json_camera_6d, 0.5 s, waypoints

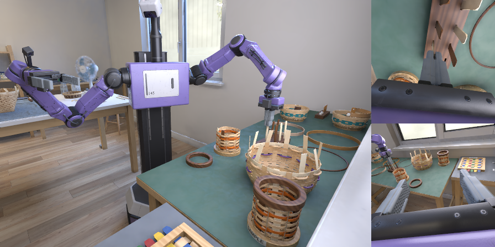R -416 -139 684, 93 23 -29, -35 29 -89, 94. L 379 -2 921, 0 95 32, 63 24 -74, 2. Base. Camera 400, 0 -95 -31
{"right": {"position": [-0.416, -0.139, 0.684], "rotation": [0.121, -0.929, -0.350, -0.346, 0.291, -0.892], "gripper": 0.094}, "left": {"position": [0.379, -0.002, 0.921], "rotation": [0.777, -0.202, 0.596, 0.630, 0.243, -0.738], "gripper": 0.002}, "base": [0.000, 0.000, 0.000]}

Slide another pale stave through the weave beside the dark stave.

{"right": {"position": [-0.416, -0.139, 0.684], "rotation": [0.121, -0.929, -0.350, -0.346, 0.291, -0.892], "gripper": 0.094}, "left": {"position": [0.379, -0.017, 0.916], "rotation": [0.777, -0.202, 0.596, 0.629, 0.243, -0.738], "gripper": 0.000}, "base": [0.000, 0.000, 0.000]}
